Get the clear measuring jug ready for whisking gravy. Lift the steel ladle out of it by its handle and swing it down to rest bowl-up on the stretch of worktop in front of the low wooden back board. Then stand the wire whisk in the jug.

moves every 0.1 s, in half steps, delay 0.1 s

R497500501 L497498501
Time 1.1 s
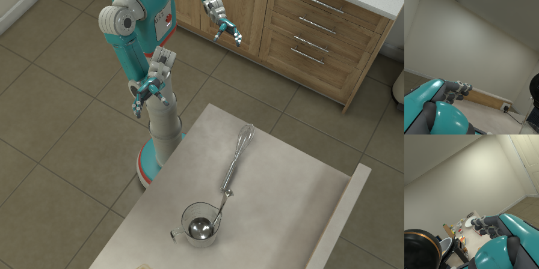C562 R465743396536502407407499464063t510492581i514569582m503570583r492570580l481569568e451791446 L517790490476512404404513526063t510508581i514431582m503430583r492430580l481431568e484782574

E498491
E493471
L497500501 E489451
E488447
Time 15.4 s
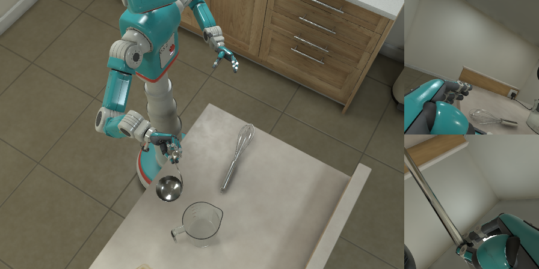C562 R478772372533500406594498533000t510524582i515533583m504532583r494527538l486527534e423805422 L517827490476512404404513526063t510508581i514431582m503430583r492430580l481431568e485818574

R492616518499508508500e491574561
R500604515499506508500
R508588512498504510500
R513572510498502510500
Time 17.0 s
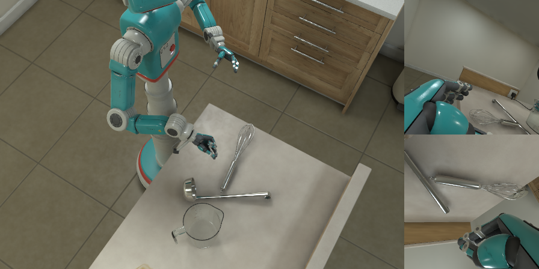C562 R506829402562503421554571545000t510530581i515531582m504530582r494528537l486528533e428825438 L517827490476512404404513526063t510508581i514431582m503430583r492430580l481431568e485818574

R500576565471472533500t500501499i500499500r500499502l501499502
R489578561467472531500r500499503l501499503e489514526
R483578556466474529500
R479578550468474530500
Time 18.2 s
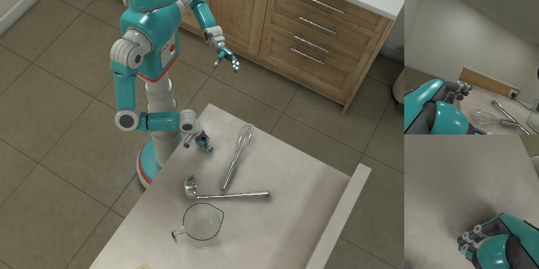C562 R503865425575547454469587538000t510528581i516531582m504530582r494527540l486527536e432827439 L517827490476512404404513526063t510508581i514431582m503430583r492430580l481431568e485818574

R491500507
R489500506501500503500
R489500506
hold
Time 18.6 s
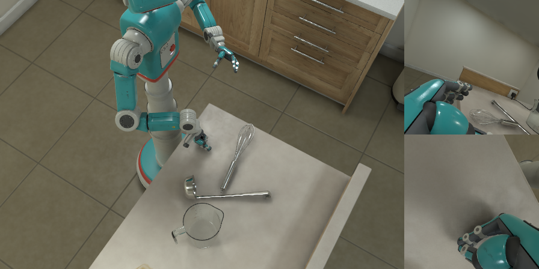C562 R501865426573551455465585540000t510527581i515530582m504530582r494527540l486527536e433827439 L517827490476512404404513526063t510508581i514431582m503430583r492430580l481431568e485818574

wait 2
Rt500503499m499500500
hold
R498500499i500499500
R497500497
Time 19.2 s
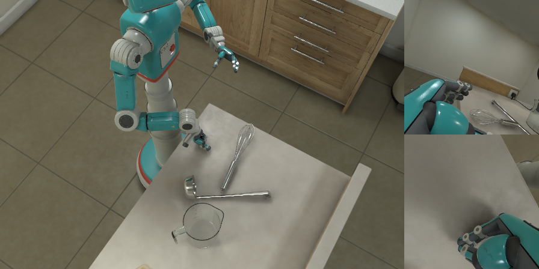C562 R501865427573551455465585540000t510527581i515530582m504531582r494527540l486527536e432827439 L517827490476512404404513526063t510508581i514431582m503430583r492430580l481431568e485818574

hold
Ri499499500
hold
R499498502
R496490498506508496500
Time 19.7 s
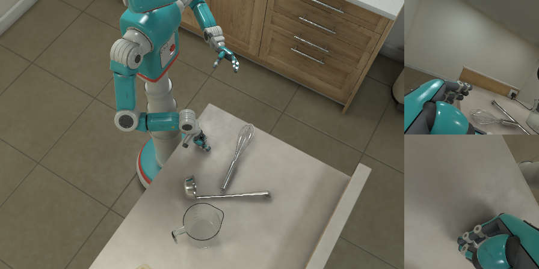C562 R501865426573551455465585540000t510528581i516531582m503531582r494527540l486527536e432827439 L517827490476512404404513526063t510508581i514431582m503430583r492430580l481431568e485818574

R496482494510516491500
R492470488517526486500
R492460483524536480500m501499499
R489456480527542477500
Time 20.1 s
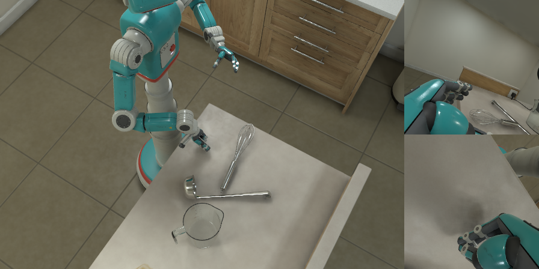C562 R500860424570550450479582553000t510528581i516531582m503531582r494527540l486527536e430826438 L517827490476512404404513526063t510508581i514431582m503430583r492430580l481431568e485818574

R490456478530546476500e485502509
R491458476531546474500m500499500e488506512
R491462476531548474500
R490464478531548474500
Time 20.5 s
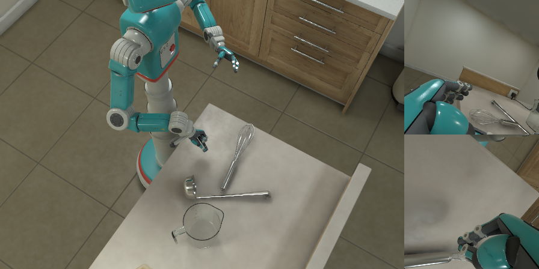C562 R498852419561551438514569571000t510528581i516531582m504531582r494527540l486527536e427826440 L517827490476512404404513526063t510508581i514431582m503430583r492430580l481431568e485818574

R490464478531546474500
R491468476531546474500
R491470476531548474500
R491472476531548474500e508514523
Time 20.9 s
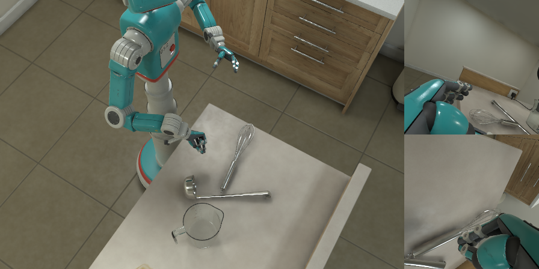C562 R496845413548555432551546573000t510528581i516531582m504531582r494527540l486527536e425828442 L517827490476512404404513526063t510508581i514431582m503430583r492430580l481431568e485818574

R489474476531546474500e513516525
R489478476531546474500
R491480476531548474500
R491480476531548474500
